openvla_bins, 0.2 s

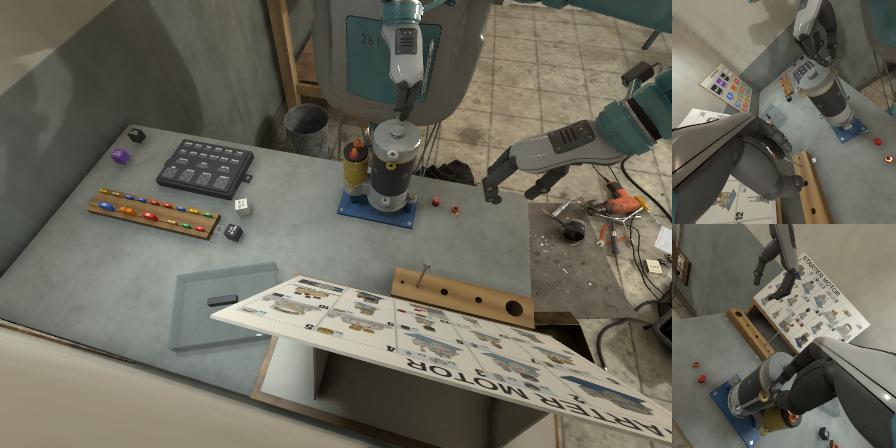R 122 -209 609, 4 53 85, -5 85 -53, 0, tips 14 35 124, 17 57 125, 7 44 65. L 266 -47 493, 4 52 85, 100 0 -4, 36, tips 15 -21 124, 24 -72 125, 6 -72 125. Base. Camera 668, -4 -52 -85

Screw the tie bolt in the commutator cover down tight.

128 127 128 127 134 138 0 127 122 130 127 135 131 128 128 129 128 128 128 128 128 128 97 128 128 128 128 128 128 128 128 128 128 128 128
